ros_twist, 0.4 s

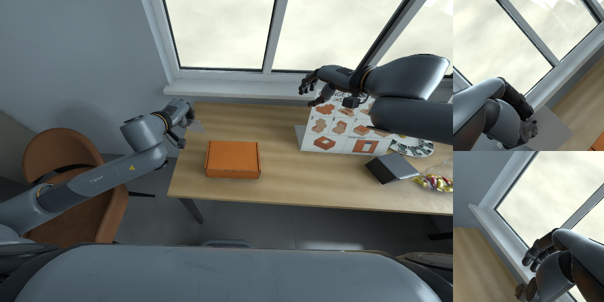R 549 -248 1142, 35 13 -93, 85 37 38, 30, tips 17 24 124, 26 70 124, 6 70 125, -15 70 121. L 538 149 1042, 47 -10 -88, -83 27 -48, 0, tips 17 -39 123, 24 -52 123, 6 -50 125, -14 -43 57. Base. Head 1 55. Camera 122 3 1434, 58 1 -82, 2 -100 0

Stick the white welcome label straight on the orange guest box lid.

right_twist: {linear: {x: -0.006, y: 0.056, z: -0.170}, angular: {x: -0.16, y: 0.15, z: 0.60}}
right_gripper: {position: 0.030}
right_thumb: {thumb_x: 0.000, thumb_y: 0.000, thumb_z: 0.000}
right_index: {index_x: 0.000, index_y: 0.000, index_z: 0.000}
right_middle: {middle_x: 0.000, middle_y: 0.000, middle_z: 0.000}
right_ring: {ring_x: 0.000, ring_y: 0.000, ring_z: 0.000}
left_twist: {linear: {x: -0.026, y: -0.230, z: -0.064}, angular: {x: 0.02, y: -0.28, z: 0.20}}
left_gripper: {position: 0.000}
left_thumb: {thumb_x: 0.000, thumb_y: 0.000, thumb_z: 0.000}
left_index: {index_x: 0.000, index_y: 0.000, index_z: 0.000}
left_middle: {middle_x: 0.000, middle_y: 0.000, middle_z: 0.000}
left_ring: {ring_x: 0.000, ring_y: 0.000, ring_z: 0.000}
cmd_vel: {linear: {x: 0.000, y: 0.000}, angular: {z: 0.000}}
head: {pan: 0.00, tilt: 0.00}
